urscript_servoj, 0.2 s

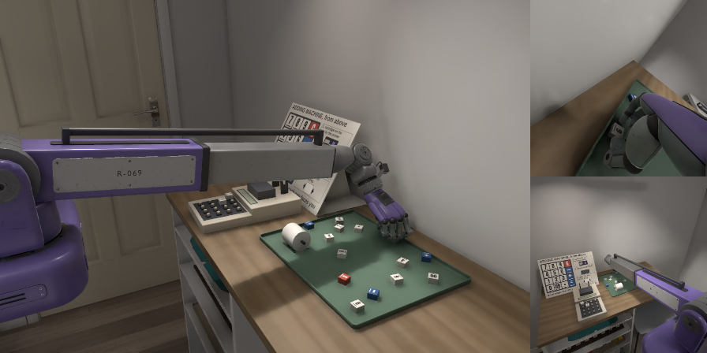R joints -3 81 309 -38 -76 97, 877 -68 12, 10 2 -99, 10 -99 0, 10, tips 17 27 104, 17 68 106, 7 36 87, -8 31 79, -18 33 70. Torso joints 695. Base. Camera 163 -818 558, 40 85 -34, 90 -44 -4
servoj([-0.0485, 1.4137, 0.309, -0.6563, -1.3293, 1.6886])
rq_move(227)
set_thumb([0.017, 0.027, 0.104])
set_index([0.017, 0.068, 0.106])
set_middle([0.007, 0.036, 0.087])
set_ring([-0.008, 0.031, 0.079])
set_little([-0.018, 0.033, 0.070])
set_torso([0.695])
set_base([0.000, 0.000, 0.0000])

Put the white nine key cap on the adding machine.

servoj([-0.0485, 1.4114, 0.309, -0.6565, -1.3269, 1.6900])
rq_move(239)
set_thumb([0.017, 0.029, 0.104])
set_index([0.018, 0.063, 0.105])
set_middle([0.007, 0.037, 0.086])
set_ring([-0.008, 0.031, 0.078])
set_little([-0.018, 0.033, 0.071])
